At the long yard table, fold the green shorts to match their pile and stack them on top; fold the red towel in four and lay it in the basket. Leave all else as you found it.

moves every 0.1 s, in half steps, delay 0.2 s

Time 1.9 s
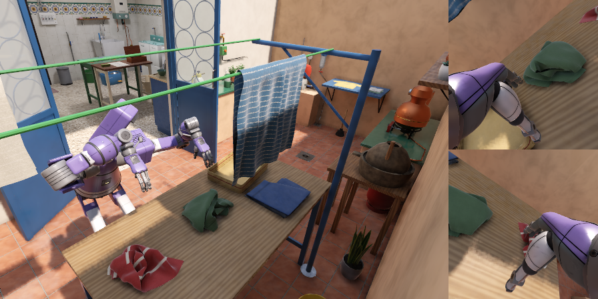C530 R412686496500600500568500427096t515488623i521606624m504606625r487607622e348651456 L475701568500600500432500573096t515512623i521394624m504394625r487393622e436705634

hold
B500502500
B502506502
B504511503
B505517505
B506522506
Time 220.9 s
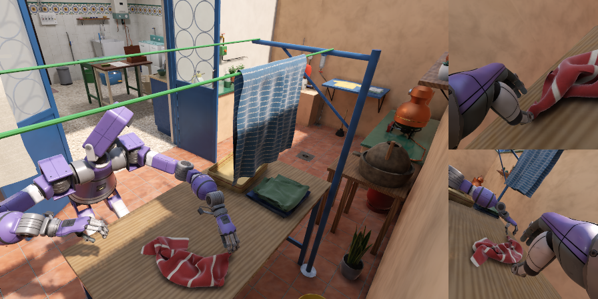C530 R388698426555583511581444516050t515514625i521580625m504579625r488580622e274695431 L513733445517591462461542582040t515481624i521426625m504425626r487425621e454702544

R523518518497500512500 L468448530513522505500e509468520
R530522522496498515500 L460462533515526504500
R534522526497498517500e545496482 L453472532515528504500
R536524526497498517500 L447480528515530504500
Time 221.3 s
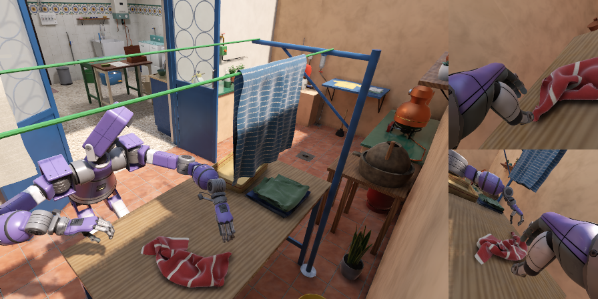C530 R393701429548587509585451517050t515514625i521580625m504579625r488580622e279696428 L507721451510595469472533590040t515481624i521426625m504425626r487425621e456695548

R536524526495498518500 L441482525515530504500
R538526527496498520500 L438486524515530504500
R539528528496498520500 L437492522514530502500
R541530528495496522500t500502500i500498500m500499500r500498500 L435496521515530500500
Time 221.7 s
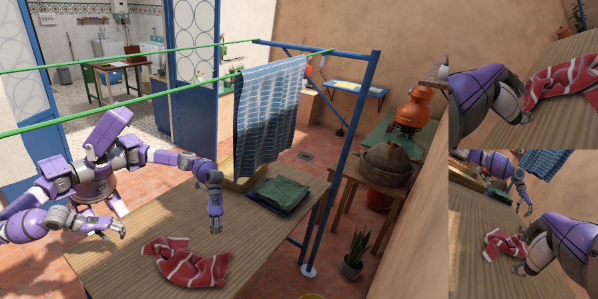C530 R400707435536593508591463520050t515514625i521580625m504579625r488580622e290696424 L495716458502598479492522597040t515481624i521426625m504425626r487425621e457692552

R541532528495496522500t500505499 L434504519515530500500
R540538530495498522500t500503500m500498500 L434512519513530501500e502494510
R540542530495498522500t500504500i500498500m500499500r500498500e569492497 L433524517513528501500
R542542529495496522500t501511499i500493500m500497500r500497500 L434530515513526499500
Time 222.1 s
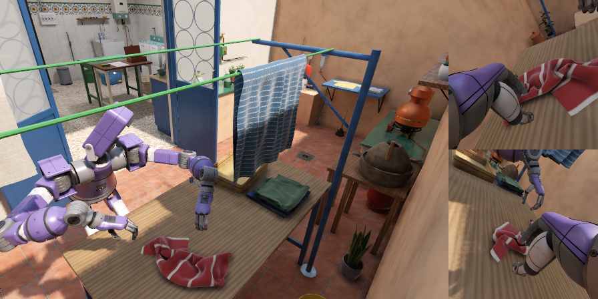C530 R408714441520598505595479523046t515517624i521578625m504578625r488578622e304696422 L481717462499599489514511598040t515481624i521426625m504425626r487425621e457691555

R536536526494496520500t500499500i499500500m500500501 L441534509510522498500
R530534524495498518500t500506499i500496500m500497500 L451532507510520498500
R522522514496500511500t499496500i500501500m500498500 L467524504506514499500
R513514509498500505500i500499500 L478514501504508500500
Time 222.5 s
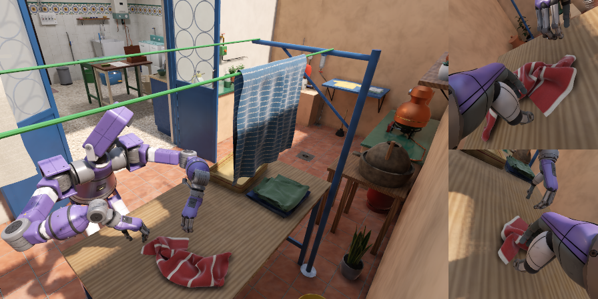C530 R415723446504600502597496526039t515522624i521575625m504577625r488576622e319695422 L467723466499600498532503595040t515481624i521426625m504425626r487425621e457692557

R504506505499500503500 L490506502
L496502502500502500500
R500500500
hold
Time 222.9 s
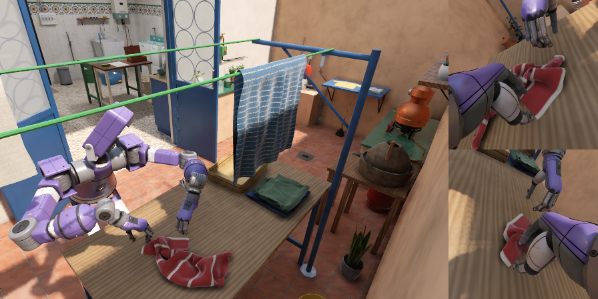C530 R418725448499600500597501526039t515520624i521574625m504574625r488575622e325694422 L463726466500600501537500593040t515481624i521426625m504425626r487425621e457693557

hold
R502504499 L499504498
R502510499 L499510498
R503520497500502500500 L498518496
R505528496 L498526496500498500500
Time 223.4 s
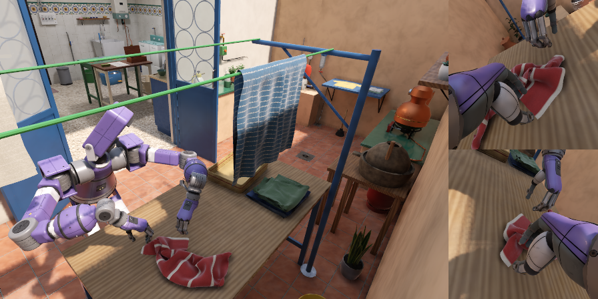C530 R418726448500600500597500526039t515520624i521574625m504574625r488575622e325695423 L463726466500600500538500593040t515481624i521426625m504425626r487425621e457694557

R505534496499504498500 L498534496
R505538498 L499538498
R504540498 L499540498
R502540499e494514501 L499540498
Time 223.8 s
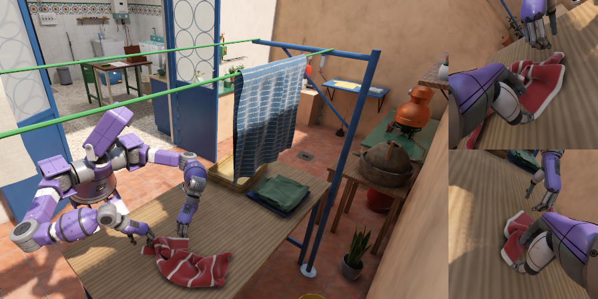C530 R419731448500600500597500524039t515520624i521574625m504574625r488575622e325698423 L463731466500600500537500593040t515481624i521426625m504425626r487425621e457696557

R499538498e494512501 L499538498
R500532500e498510501 L500532500
R500524500e498510501 L500524500
R500512500 L500512500
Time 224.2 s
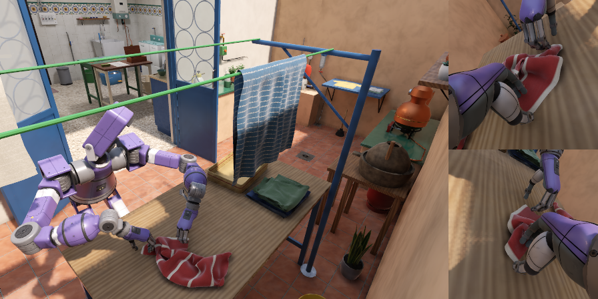C530 R419740447500600500597500524039t515520624i521574625m504574625r488575622e324701423 L463740465500600500537500593040t515481624i521426625m504425626r487425621e457700557

L500506500
hold
hold
hold
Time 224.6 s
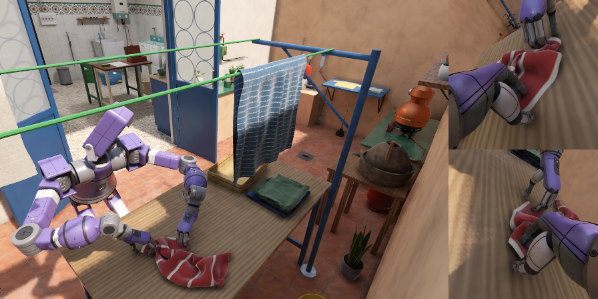C530 R419743447500600500597500524039t515520624i521574625m504574625r488575622e324702423 L463743465500600500537500593040t515481624i521426625m504425626r487425621e457702557

R500502500
R500504500 L500504500
R500506500 L500506500
R500506500 L500506500
R500508500 L501508502
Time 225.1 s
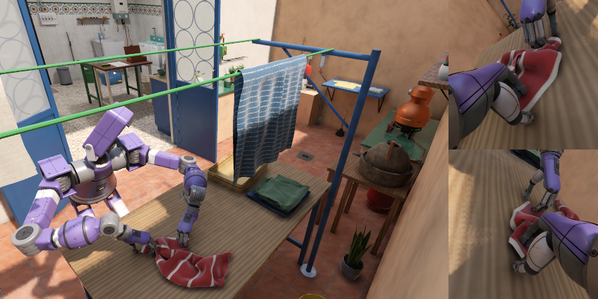C530 R419744447500600500597500524039t515520624i521574625m504574625r488575622e324703423 L463744465500600500537500593040t515481624i521426625m504426625r487425621e457702557

hold
Rr500495500 Lt501496500i500501500m500501500r500505500
Rt501507500i500496500m500498500r500494500 Lt501491499i500504500m500502500r500506500
Rt502518497i500491499m500495499 Lt500497500i500501500m500501500r500503500
Rt503528492i500485496m500492498r500497500 Lt500492499i500504500m500502500r500503500
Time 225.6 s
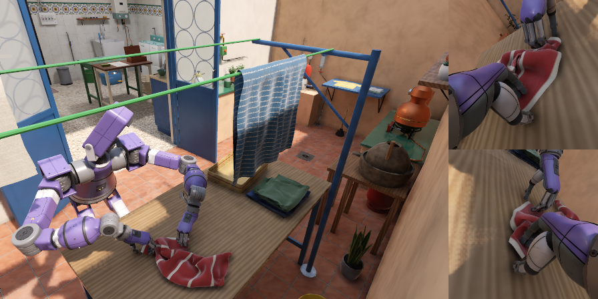C530 R419744447501600500597499524039t515520624i521573625m504574625r488574622e324703423 L463744465500600499537501593040t515480624i521426625m504426625r487426621e457702557

Rt502522493i500486496m500492498r500496500 Lt500503500i500501500r500498500
Rt499486503i500506502m500502502r500503500 Li500502500m500502500
R500504500t498483506i500509503m500504502r500499500 L501508502t500502501i500504500m500504501r500501500
Rt498490504i500505502m500503502r500496500 Lt500494499i500504499m500501500r500504500
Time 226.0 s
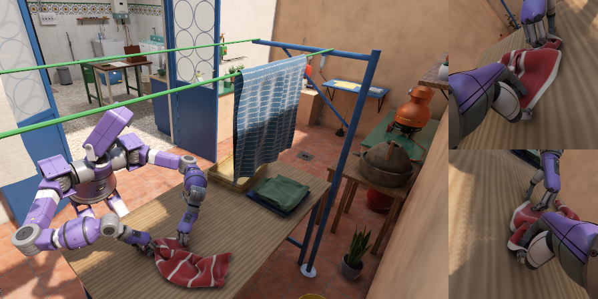C530 R419744447501600500597499524004t517544618i521561622m504566623r488568622e324703423 L463744465500600499537501593031t515473624i521428625m504427625r487430621e457702557

R502508499 Lt500499500i500502500m500501500r500501500
Rt499495501i501504501r500501500 Lt500495499i500503500m500502500r500503500
Rt499498501i500503501m500501501r500501500 Lt501484496i499510498m500506499r500504500
R500506500t500503500i500501501m500501501r500499500 Lt503470489i499518495m500510498
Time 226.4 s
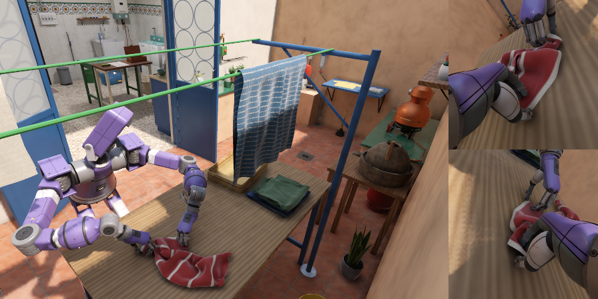C530 R419744447501600500597499524021t515530623i521565624m504568624r488565622e324703423 L463744465500600499537501593028t515473624i521431625m504430625r487432621e457702557

Rt501510498i500497500m500499500 Lt504468486i499519493m500511496r500504500
Rt501517495i500493498m500496499r500497500 Lt502483493i500511496m500507498r500504500
Ri500493498r500498500 L500504500t501494498i500507498m500502500r500504500
R499506498t499490502i500503501m500499501r500502500 L500506500t500500501i500504500m500498502r500504500
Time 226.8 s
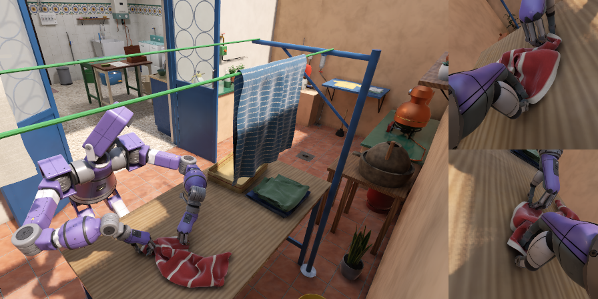C530 R419744447501600500597499524019t516532623i521565625m504568625r488565622e324703423 L463744465500600500537500593000t516455619i520441623m504439622r487436621e457702557

Ri500507503m500501502 Lt499503502i500503500m500498502r500503500
R499506498t499485504i500508503 Lt499505503i500501501m500498502r500503500
Rt500496501i500504501r500497500 Lt499505502r500501500
Rt501508499i500499500m500499500r500494500 Lt500507502i500498501m500498501r500498500
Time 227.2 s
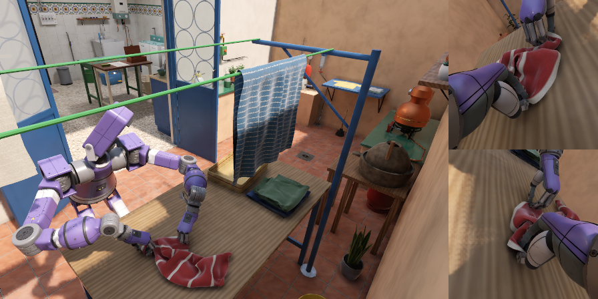C530 R419744447501600500597499524014t515534623i521562624m504564624r488565622e324703423 L463744465500600500537500593000t516456620i521441623m504440623r487441621e457702557

Rt501516496i500494498m500496499 Lt500509502i500495501m500497501r500496500
Rt502520493i500491497m500495498 Lt500508503i500495502m500497502r500495500
R499506498t503524489i500486495m500492497 Lt500502501i500497501r500502500
Rt503521490i499488496m500493498r500499500 Lt500493499i500502500m500500501r500504500
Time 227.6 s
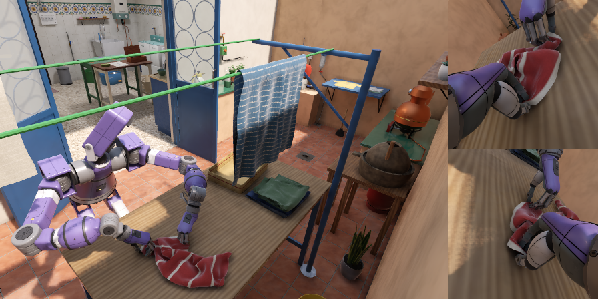C530 R419744447501600500597499524011t516536623i521561624m504564625r488561622e324703423 L463744465500600500537500593007t516463623i521442624m504440624r487440621e457702557

R500506500t502517492i499488496 L500508500t501484495i500507498m500503499r500505500
Rr500498500 Lt501484494i500508498m500504499r500503500
Rt502513495i500489497r500497500 Lt501491497i500505499r500502500
Rt501508497i500491498m500498500 Lt500496498i500503499m500501500r500502500
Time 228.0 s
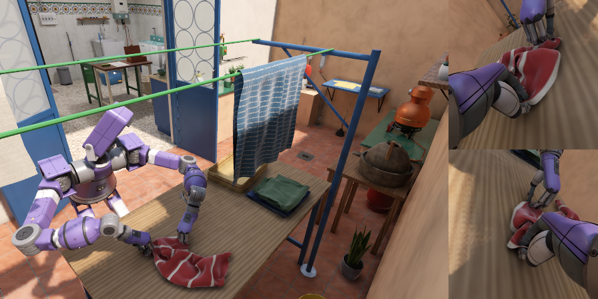C530 R419744447501600500597499524000t516547619i520558623m504557623r488560622e324703423 L463744465500600500537500593002t516459622i521443624m504441624r487442621e457702557

Rt502515493i500487495m500496499r500498500 Lt501489496i500507498m500502500
Rt502515493i499487495r500498500 Lt502486494i500509497m500503499r500502500
R500506500t504524486i499482492m501493497 Lt503476488i499515494m500506498r500501500
Rt504526485i499481492m501493497 L501508502t504470482i499519491m501508496r500501500
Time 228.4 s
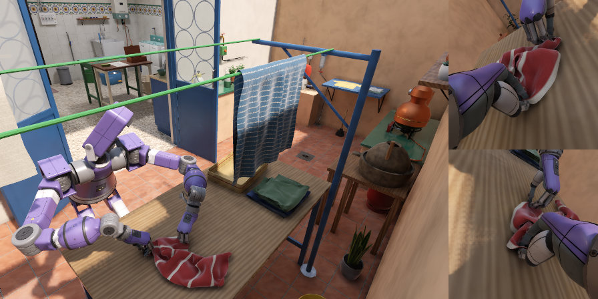C530 R419744447501600500597499524000t516546620i521557624m504556623r488556622e324703423 L463744465500600500537500593000t516456622i521443624m504444623r487445621e457702557

Rt504527484i499480491m501493497 Lt504470482i499520491r500501500
Rm500492497r500499500 Lt504470482i499521491m501507497
R500508500t503527484i496480491r500498500 Lr500501500
Lt506470482
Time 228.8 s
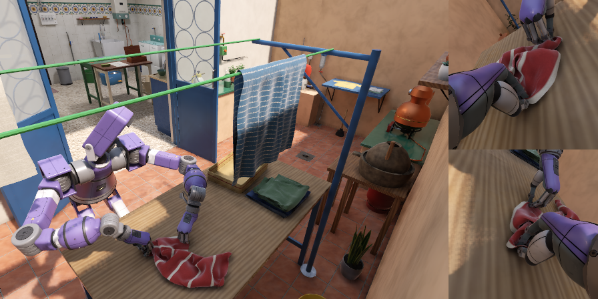C530 R419744447501600500597499524000t519548620i526556624m505555623r488555622e324703423 L463744465499600500537500593000t515455621i518443624m505446622r487446621e457702557

Rm501493497 L503508501i502522490m500507497r500501500
Rt505526484i501478490 Lr500501500
Rm501493497 Lt505469482
Li497522490m501507497r500501500
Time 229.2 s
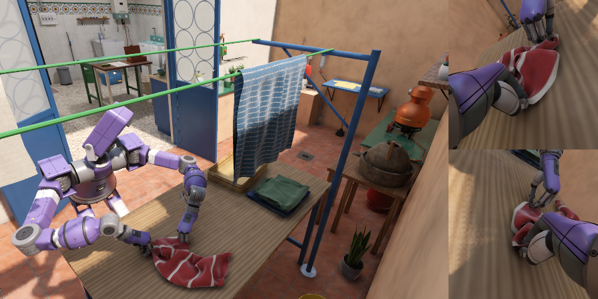C530 R419744447501600500597499524000t514549620i517558624m504554623r488553622e324703423 L463744465500600500537500593000t516454621i521443625m504447623r487447621e457702557

Rt503527484r500499500 Lr500501500
Ri497478490m500492496 Li496522490
R498506501 L500506500t503470481r500501500
R498502501500502500500t503527483 L501502502500500500500
R497492499i498477490m501491496r500499500 L502492504498498501500i497523489
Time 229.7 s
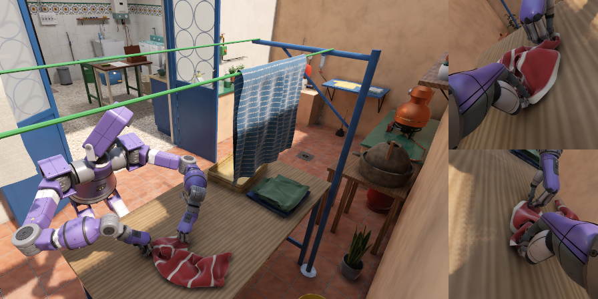C530 R419744447501600500597499523000t518549620i523557625m504554624r488553622e324703423 L463744465500600500537500593000t517453621i523444625m504448623r487448621e457702557

R497478497501506497500 L502478505496494502500
R494464496502508495500 L501464508494492501500m501507497
R491456495503512492500i498476489 L500456511492488501500t504469481
R490454493501514488500t504528482 L501454513488484503500
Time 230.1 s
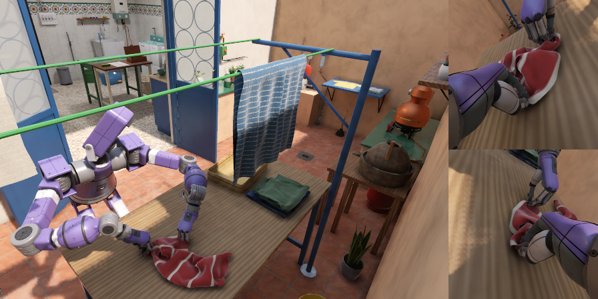C530 R419742447501600500598498521000t517549621i521557625m505554624r488552622e323702423 L463742466499600499535502594000t516453621i522444625m504448623r487449621e457702559

R489452490502518486500 L503454516486482504500
R489456490502518484500m500491495 L502458519485482505500
R489462490502518484500 L501462517485482505500
R492474493501516487500 L499472513488484503500
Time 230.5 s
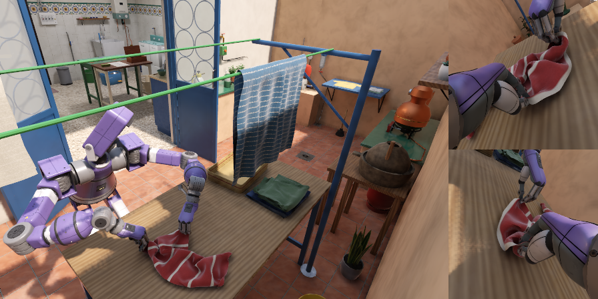C530 R417732446509600501599490511000t518549621i523557625m505554624r488552622e318700422 L463732468498600490525510596000t517453622i522443625m505448623r487449621e458700566

R495484494500512491500r500499500 L500482509492488501500
R498492495500506496500 L502492504494494501500
R499496498 L501498502
hold
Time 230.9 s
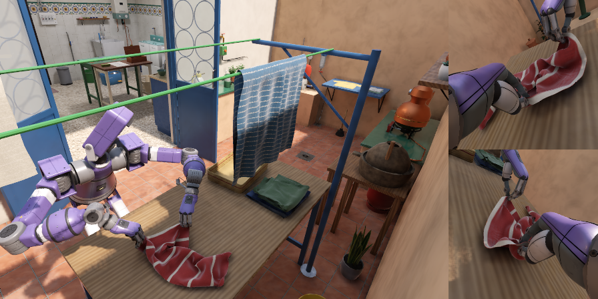C530 R415726444520598500598480499000t518549621i523557625m504553624r488551622e312699422 L463725471498598480513520597000t517453622i522443625m505448623r487449621e457699575

hold
hold
hold
hold
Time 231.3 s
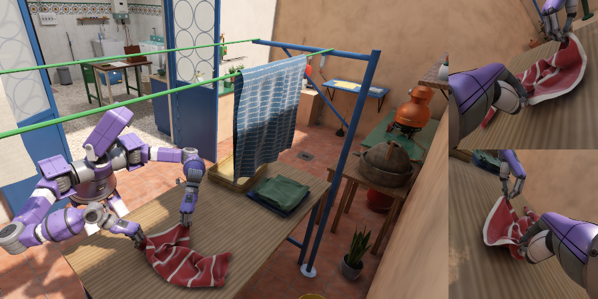C530 R415725443520598500598480499000t518549621i523557625m504553624r488551622e312699422 L463725471498598480512521597000t517453622i522443625m505448623r487449621e457699575

hold
hold
R500500500500502500500
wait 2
R499496498499502498500 L501496502500498500500
R499490498499504498500 L501490502498496501500
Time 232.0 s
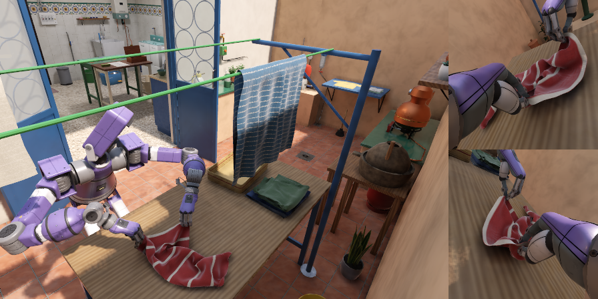C530 R415725443520598500598480498000t518549621i523557625m504553624r488551622e312699422 L463725471498598480512521597000t517453622i522443625m505448623r487449621e457699575

R498478496499510494500e493486499 L499478503494494501500e499490513
R499466492498518490500 L500466504491492500500e499484518
R497454488499524487500 L501454506487490501500
R497446488498526486500 L499444507486488502500r500501500
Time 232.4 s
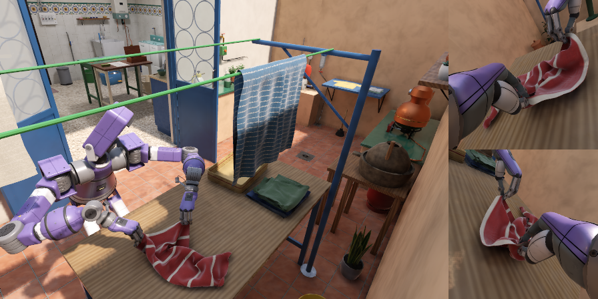C530 R415722443523597498597477493000t518549621i523557625m504553624r488551622e311698421 L463722471498597477509523597000t517453622i522443625m505448623r487449621e457698576

R498436486497528484500 L499436507483486501500
R498430486496526482500 L497430508483486501500
R498426486494522483500 L497428508482484499500
R498426486494516483500 L496426506482484499500
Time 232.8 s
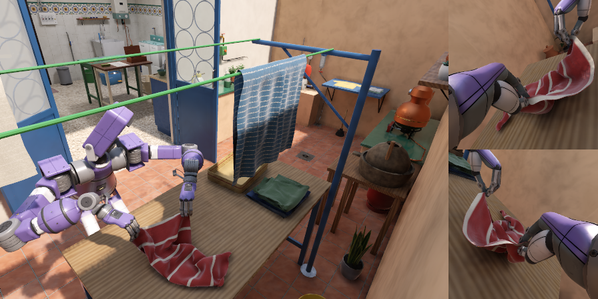C530 R415709439533594491591466475000t518549621i523557625m504553624r488551622e311695421 L463709472500594466500534594000t517453622i522443625m505448623r487449621e457695581

R496426486494508483500e494472501 L495426504482484499500
R496426486494502483500 L494424505482486499500
R498426486493500484500 L494428505483486497500e498480510
R500426485493500484500 L493426503483484497500e498474505
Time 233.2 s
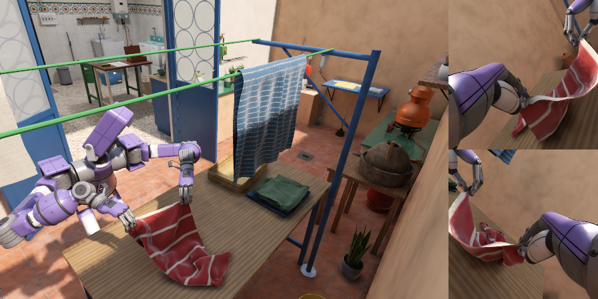C530 R415693436543589484583454468000t518549621i523557625m504553624r488551622e310690421 L463693473505589454489546588000t517453622i522443625m505449623r487450621e456691585

R498426486493500485500 L492426501483484497500
R498426486495500485500 L490426502483486497500
R499426487495500485500 L490426502485486496500
R499428487493500485500 L492426501485486496500
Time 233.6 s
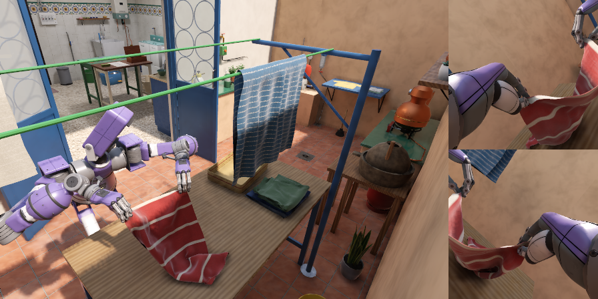C530 R415677433553582479577443471000t518549621i523557625m504553624r488551622e309686421 L461676474513582444481557580000t517453622i522443625m505449623r487450621e456687586

R498426490493500485500 L492424501485486496500
R498426490495500485500e503476503 L490426502485486496500
R498424490495500485500e503474501 L490426502486488493500
R497422493495500485500e506476504 L490424502486488493500
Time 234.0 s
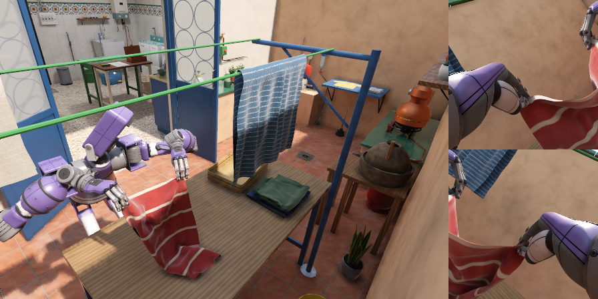C530 R415660430562575476570434473000t518549621i523557625m504553624r488551622e310682422 L460660474522575437475566571000t517453622i522443625m505449623r487450621e456683583

R497424493493500485500e511478504 L490424502487490495500
R499424492493498485500e509476505 L488424503487490495500
R499426494496498486500 L488426503487490495500e496466476
R498426495496498486500 L490426502487490495500e495464478
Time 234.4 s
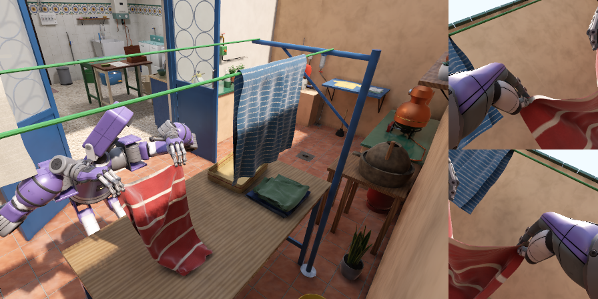C530 R415641428571566474562425477000t518549621i523557625m504553624r488551622e311675423 L458641474531566432472575560000t517453622i522443625m505449623r487450621e456676577

R498424495494498487500 L489422505488490492500e493462475
R498426495495498489500 L489426505488490492500e492464477
R498432495497498488500 L490432502489492494500
R497436497497498488500 L490438502491494495500
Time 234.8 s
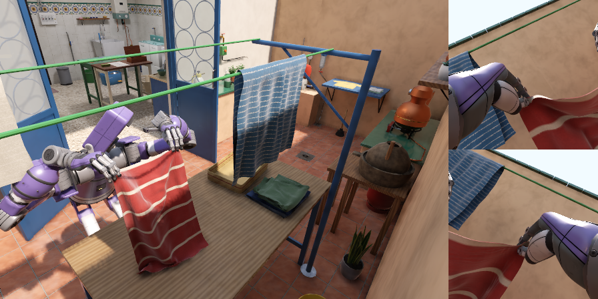C530 R415627427576559473556420480000t518549621i523557625m504553624r488551622e313671424 L456627475538559429472580552000t517453622i522443625m505449623r487450621e455670573

R498452496496500491500 L493452503494494496500
R500470500498500495500 L495468502496496495500
R500484500 L498484501
hold
